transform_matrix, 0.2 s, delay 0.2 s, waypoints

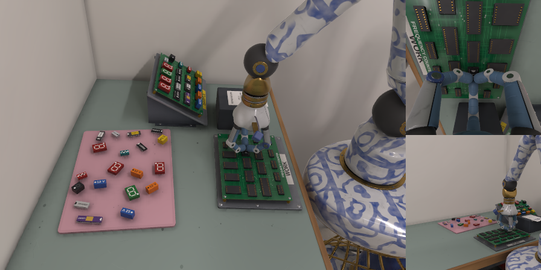R 382 -41 29, 0 0 -100, 88 -48 0, 4, tips 0 -10 132, 8 5 132, -9 5 132. Base. Camera 524 604 594, -3 -78 -63, -100 0 6
matrix: 0.477 0.879 -0.002 0.382 0.879 -0.477 0.002 -0.041 0.001 -0.003 -1.000 0.029; gripper: 0.004; thumb: 0.000 -0.010 0.132; index: 0.008 0.005 0.132; middle: -0.009 0.005 0.132
base: 0.000 0.000 0.000

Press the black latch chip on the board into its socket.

matrix: 0.476 0.879 0.001 0.382 0.879 -0.476 -0.005 -0.041 -0.004 0.003 -1.000 0.011; gripper: 0.000; thumb: 0.000 -0.005 0.129; index: 0.002 0.001 0.127; middle: -0.001 0.001 0.127
base: 0.001 0.000 0.000
